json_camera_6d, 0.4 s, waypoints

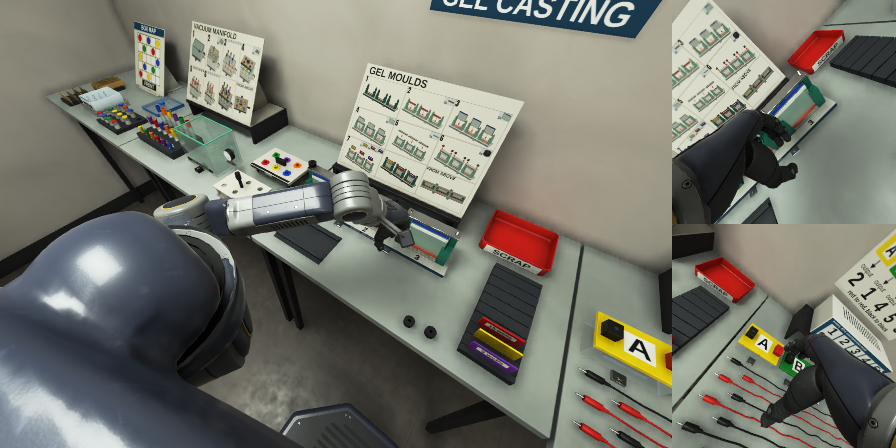R 540 242 336, 0 66 75, 60 -60 53, 96, tips 15 -12 123, 21 106 124, 4 106 125, -13 107 122, -28 104 102. L 124 40 635, 2 64 76, -76 51 -41, 34, tips 15 -22 124, 24 -71 125, 7 -72 125, -10 -40 66, -21 -39 60. Base. Head 37 49. Camera 616, 0 -66 -75
{"right": {"position": [0.540, 0.242, 0.336], "rotation": [-0.797, -0.451, 0.401, 0.604, -0.599, 0.526], "gripper": 0.096, "thumb": [0.015, -0.012, 0.123], "index": [0.021, 0.106, 0.124], "middle": [0.004, 0.106, 0.125], "ring": [-0.013, 0.107, 0.122], "little": [-0.028, 0.104, 0.102]}, "left": {"position": [0.124, 0.040, 0.635], "rotation": [0.653, 0.572, -0.497, -0.757, 0.507, -0.411], "gripper": 0.034, "thumb": [0.015, -0.022, 0.124], "index": [0.024, -0.071, 0.125], "middle": [0.007, -0.072, 0.125], "ring": [-0.010, -0.040, 0.066], "little": [-0.021, -0.039, 0.060]}, "base": [0.000, 0.000, 0.000], "head": [0.647, 0.850]}

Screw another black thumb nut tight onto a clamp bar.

{"right": {"position": [0.541, 0.242, 0.337], "rotation": [-0.797, -0.452, 0.400, 0.604, -0.599, 0.526], "gripper": 0.096, "thumb": [0.015, -0.012, 0.123], "index": [0.021, 0.106, 0.124], "middle": [0.004, 0.106, 0.125], "ring": [-0.013, 0.107, 0.122], "little": [-0.028, 0.104, 0.102]}, "left": {"position": [0.164, 0.186, 0.572], "rotation": [0.800, 0.452, -0.395, -0.600, 0.628, -0.496], "gripper": 0.035, "thumb": [0.014, -0.022, 0.124], "index": [0.024, -0.071, 0.125], "middle": [0.006, -0.072, 0.125], "ring": [-0.010, -0.040, 0.065], "little": [-0.021, -0.039, 0.060]}, "base": [0.000, 0.000, 0.000], "head": [0.647, 0.850]}
